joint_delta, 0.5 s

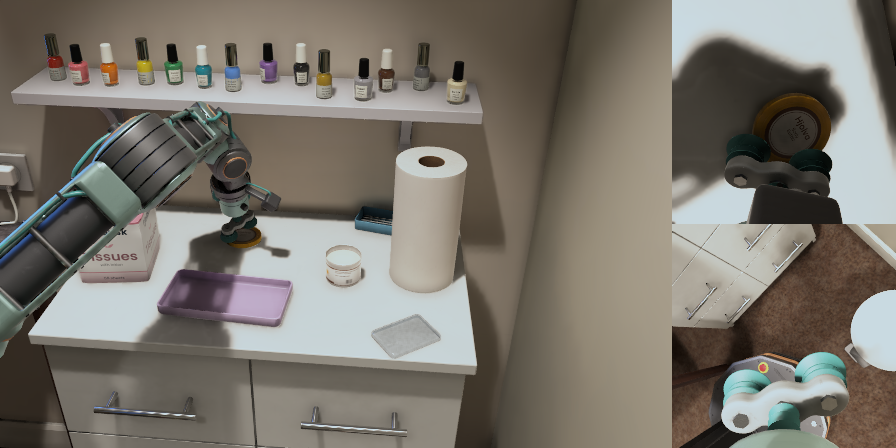R joints 135 23 67 107 40 -34 136, 480 -2 125, 4 47 -88, 83 -51 -23, 40. L joints 129 22 -76 84 -45 -30 105, 368 755 32, 1 30 -95, 69 68 23, 40. Torso joints 449. Camera 557 -313 701, 0 85 -52, 100 1 1

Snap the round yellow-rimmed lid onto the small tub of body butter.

R500499500499500500500500 L491505501493504506490500
